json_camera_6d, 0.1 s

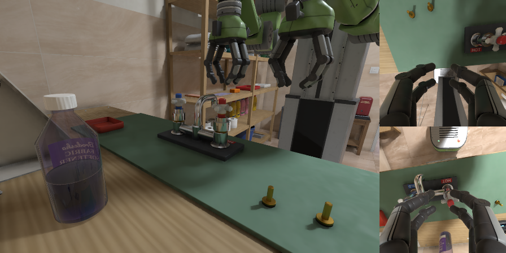R 97 -131 503, 0 95 30, 67 22 -71, 28, tips 18 -22 147, 18 22 147, -18 22 147, -18 -22 147. L 236 -101 407, 0 95 30, -67 -22 71, 28, tips 18 22 147, 18 -22 146, -18 -22 146, -18 22 146. Base. Camera 228, 0 -95 -30
{"right": {"position": [0.097, -0.131, 0.503], "rotation": [0.744, -0.200, 0.638, 0.668, 0.224, -0.710], "gripper": 0.028, "thumb": [0.018, -0.022, 0.147], "index": [0.018, 0.022, 0.147], "middle": [-0.018, 0.022, 0.147], "ring": [-0.018, -0.022, 0.147]}, "left": {"position": [0.236, -0.101, 0.407], "rotation": [-0.743, 0.200, -0.638, -0.669, -0.224, 0.709], "gripper": 0.028, "thumb": [0.018, 0.022, 0.147], "index": [0.018, -0.022, 0.146], "middle": [-0.018, -0.022, 0.146], "ring": [-0.018, 0.022, 0.146]}, "base": [0.000, 0.000, 0.000]}

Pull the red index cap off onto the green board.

{"right": {"position": [0.099, -0.131, 0.502], "rotation": [0.744, -0.199, 0.638, 0.668, 0.226, -0.709], "gripper": 0.029, "thumb": [0.018, -0.023, 0.146], "index": [0.018, 0.022, 0.147], "middle": [-0.018, 0.022, 0.147], "ring": [-0.018, -0.023, 0.147]}, "left": {"position": [0.238, -0.101, 0.406], "rotation": [-0.743, 0.199, -0.638, -0.669, -0.226, 0.708], "gripper": 0.029, "thumb": [0.018, 0.022, 0.147], "index": [0.018, -0.023, 0.147], "middle": [-0.018, -0.023, 0.147], "ring": [-0.018, 0.023, 0.147]}, "base": [0.004, -0.013, 0.008]}
